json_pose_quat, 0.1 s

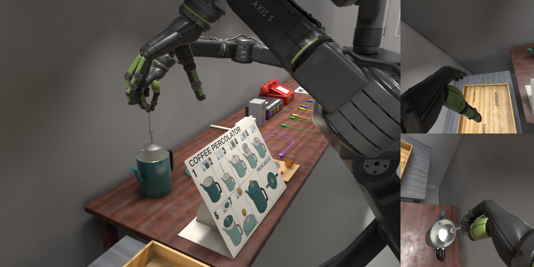R 642 -166 1108, 1 1 -100, 88 47 1, 0, tips 15 37 124, 23 52 126, 6 52 125, -10 40 62, -22 40 57. L 490 309 1284, 0 0 -100, -100 0 0, 96, tips 15 12 123, 21 -106 124, 4 -106 125, -13 -107 122, -28 -104 102. Base. Camera 391 873 1441, 7 -92 -38, -100 -6 -3
{"right": {"position": [0.642, -0.166, 1.108], "rotation": [0.004, 0.516, 0.857, 0.006], "gripper": 0.000, "thumb": [0.015, 0.037, 0.124], "index": [0.023, 0.052, 0.126], "middle": [0.006, 0.052, 0.125], "ring": [-0.010, 0.040, 0.062], "little": [-0.022, 0.040, 0.057]}, "left": {"position": [0.490, 0.309, 1.284], "rotation": [0.002, 0.707, -0.707, 0.000], "gripper": 0.096, "thumb": [0.015, 0.012, 0.123], "index": [0.021, -0.106, 0.124], "middle": [0.004, -0.106, 0.125], "ring": [-0.013, -0.107, 0.122], "little": [-0.028, -0.104, 0.102]}, "base": [0.000, 0.000, 0.000]}

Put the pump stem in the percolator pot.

{"right": {"position": [0.642, -0.165, 1.102], "thumb": [0.015, 0.041, 0.123], "index": [0.023, 0.049, 0.125], "middle": [0.006, 0.049, 0.124], "little": [-0.021, 0.039, 0.057]}}
